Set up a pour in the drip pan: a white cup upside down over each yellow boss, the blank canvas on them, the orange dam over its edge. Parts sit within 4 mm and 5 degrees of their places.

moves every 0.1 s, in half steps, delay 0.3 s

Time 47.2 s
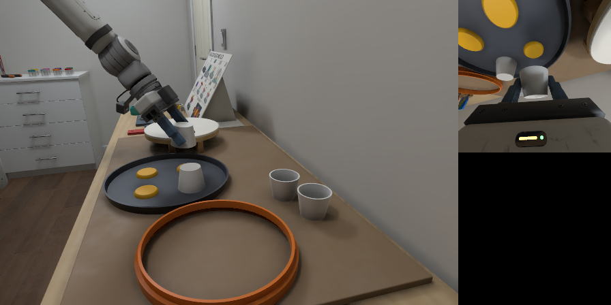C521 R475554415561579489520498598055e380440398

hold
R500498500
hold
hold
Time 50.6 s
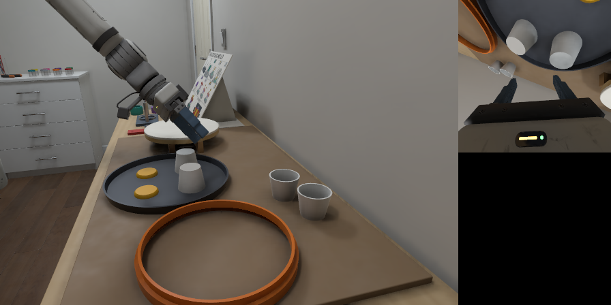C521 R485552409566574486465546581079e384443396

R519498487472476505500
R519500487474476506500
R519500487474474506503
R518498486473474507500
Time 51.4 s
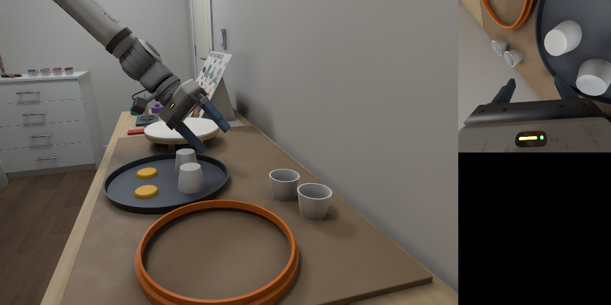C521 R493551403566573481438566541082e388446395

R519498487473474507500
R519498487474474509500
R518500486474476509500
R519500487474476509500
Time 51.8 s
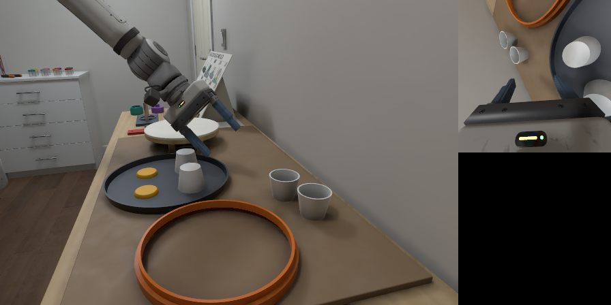C521 R497551400565573479428568515082e390448395

R519498487474474509500
R519498487474474509500
R517498487474476509500
R519498487474476509500
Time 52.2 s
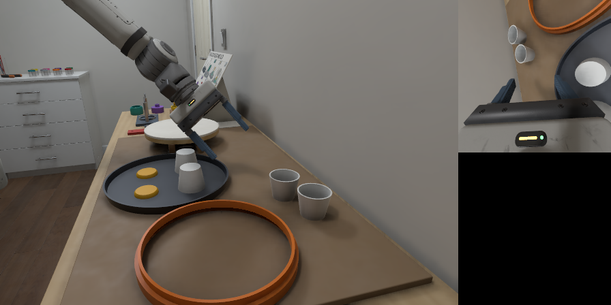C521 R502551397565573477424563484082e394450393

R519498487474474509500
R519500487476474510500
R518500486476474510500
R518498486474474509500
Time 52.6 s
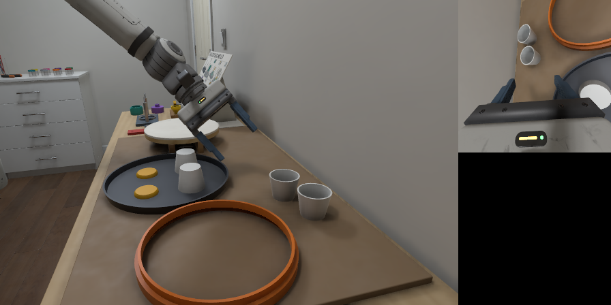C521 R506551395564572475425554461082e395452393

R519498487474476509500
R519498487476476510500
R519500487475474511500
R519498487475474511500
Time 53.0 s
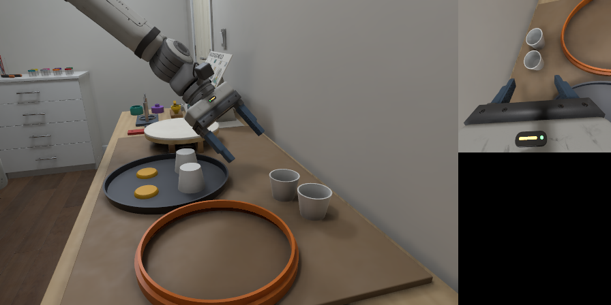C521 R511551391564572474433537436082e398455392

R518500488476476510500
R517502487476476510500
R515506489476474510500
R510514493479478509500
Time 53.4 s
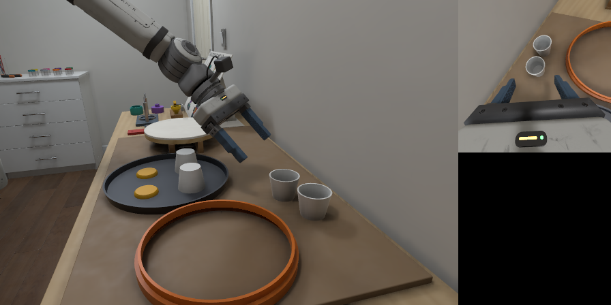C521 R515551389564572473445518419082e401457391

R504520498484482508500
R500514500492490504500
hold
hold
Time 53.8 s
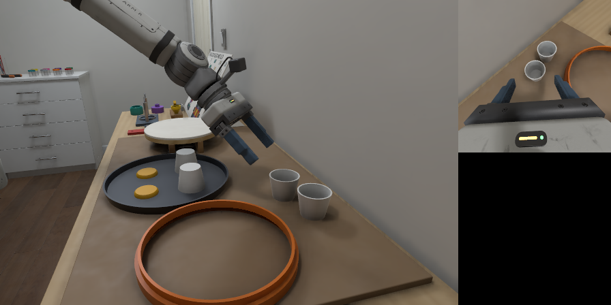C521 R517554387563572472457502410082e403460390

R500500500
hold
hold
R500498500
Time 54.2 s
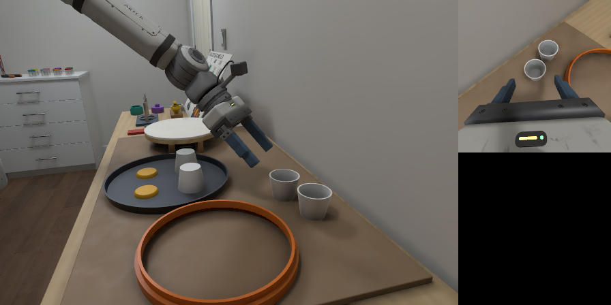C521 R517555387563572472460500408082e404461390

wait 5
R513520492
R526540484500500500495
R533550482
R533546484498500499489
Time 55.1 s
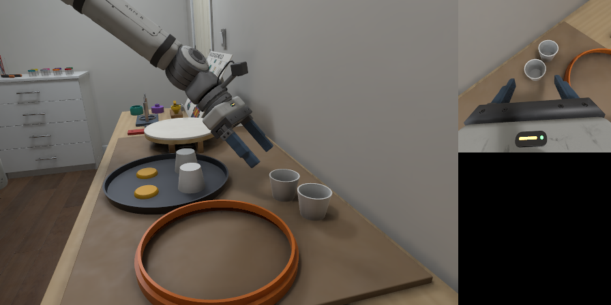C521 R518556386564572472460500408082e405462390

R530542485
R529540487500500500493
R524532487
R519522491
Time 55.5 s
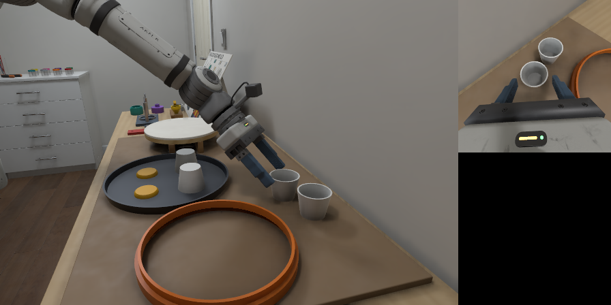C521 R525567383563572472460499408071e412472389

hold
R503502500
hold
hold
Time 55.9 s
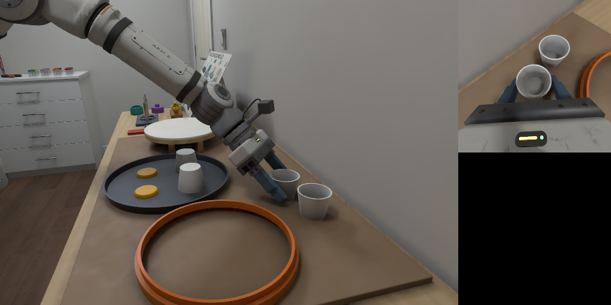C521 R530572381563572472460500409066e415478388

R500500500500500500497
hold
hold
R498500499500500500497
hold
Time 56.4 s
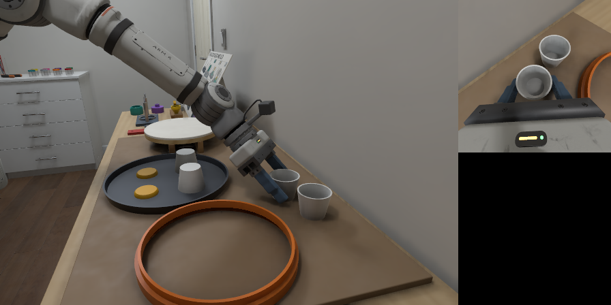C521 R530572381563572472460500408065e415478388

R500498500500500500497
hold
R499500502500500500497
hold
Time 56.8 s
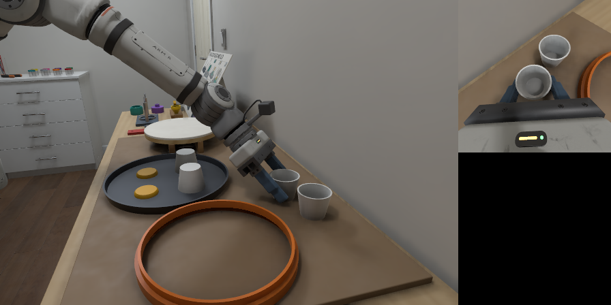C521 R529572381563572472460500408057e415478388

hold
hold
hold
R494468501504502508500
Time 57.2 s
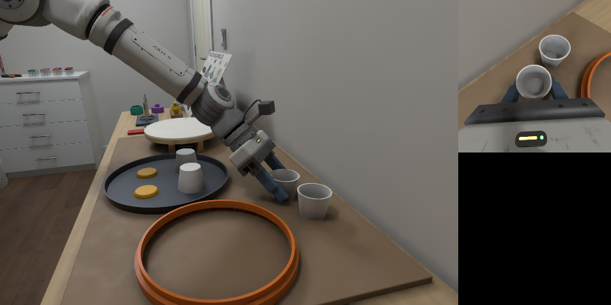C521 R529572381563572472460500408056e415478388

R487438505509506519500
R466422517514508525500
R442432532516508529500
R423446546517508532500
R409462551517510532500
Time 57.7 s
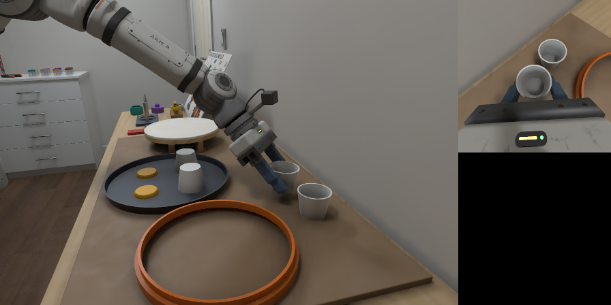C521 R528565381558577473458500409056e413475387

R403474553518510530500
R400480557518508530500
R400484557518508530500
R399488555518510530500
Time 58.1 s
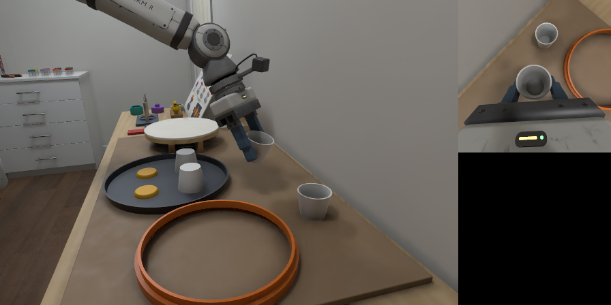C521 R513553390538590480452501412056e406463389

R399492555518510530500
R398496557518510530500
R398502557519510528500
R398506557521508530500
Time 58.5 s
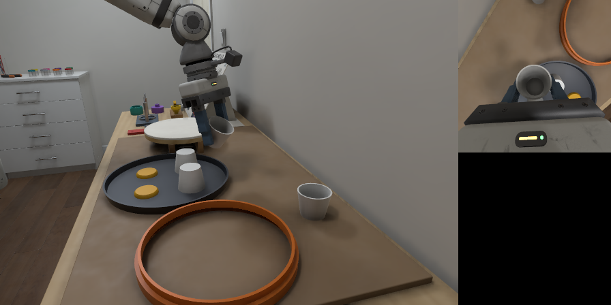C521 R491550402517598491447501415056e398454391

R399510555521508530500
R400516557520510527500
R400522557520510527500
R402526555520508527500
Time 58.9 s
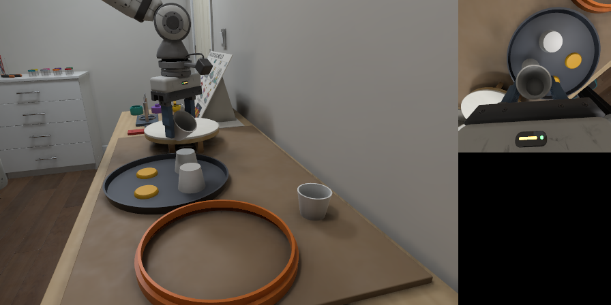C521 R469549414496600505441501419056e391448393

R406532553521508525500
R408534552521508525500
R413536549520508524500
R426542541518508523500
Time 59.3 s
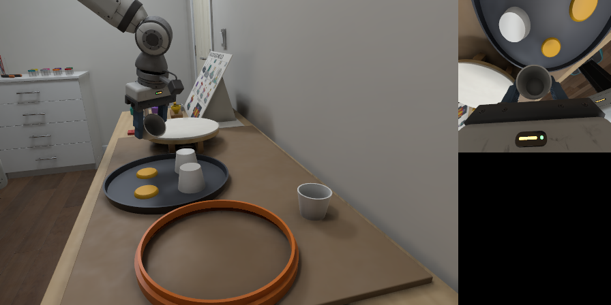C521 R448554427477595520436501423056e387445394

R451550527516506519500
R473556513512506514500
R489548505509504509500
R497534500
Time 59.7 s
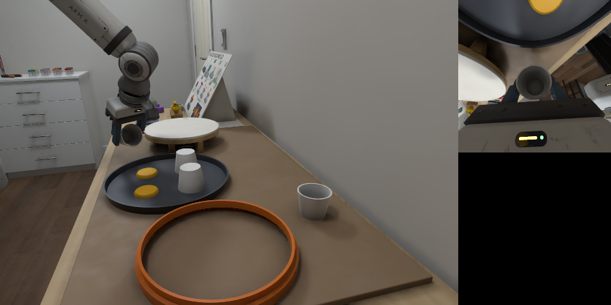C521 R430561437463586536431501427056e388446396

R500516500
R498504499499500502500
hold
hold
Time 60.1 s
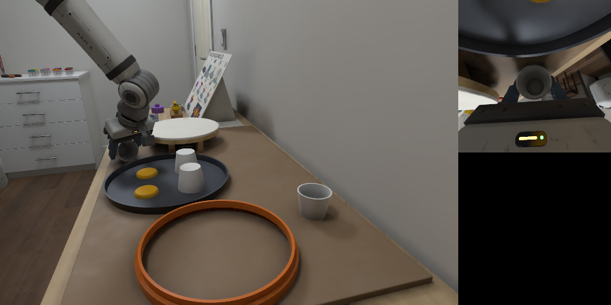C521 R427571439458580542429501429056e394452397

R498502499500500500514
hold
hold
hold
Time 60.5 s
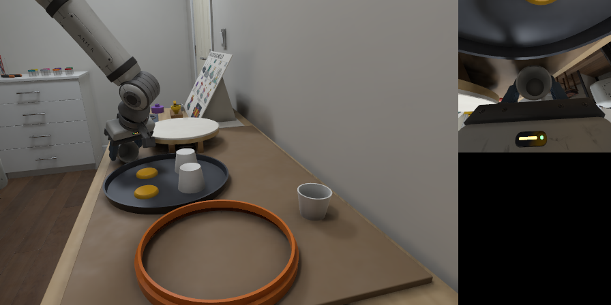C521 R427572439458580542429500429056e395452397

hold
hold
R501500498496500495500
R501502498488500486500
